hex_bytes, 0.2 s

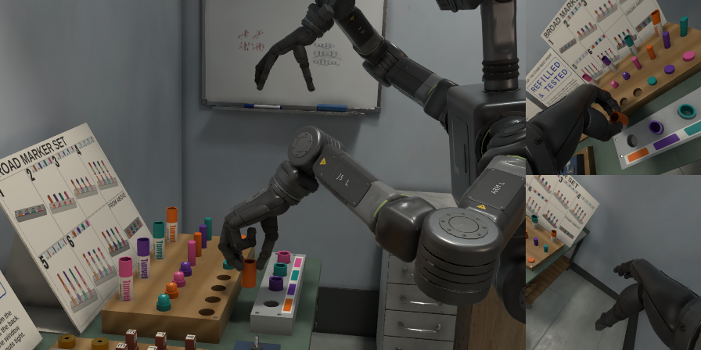R 57 188 1592, 0 100 0, -100 0 8, 96, tips 15 -12 123, 21 106 124, 4 106 125, -13 107 122, -28 104 102. L -12 423 1081, -1 100 0, 99 1 -14, 16, tips 15 -30 124, 24 -61 125, 6 -61 125, -9 -41 58, -21 -40 52. Base. Camera 481, 1 24 97, 100 -3 0

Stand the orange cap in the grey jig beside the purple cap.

8057FF7FE8008008000008008008008008008008008008008008008008008008007A892E853800800800FB38008008008008008008008008007F47F77F87FC7F47F9800800800
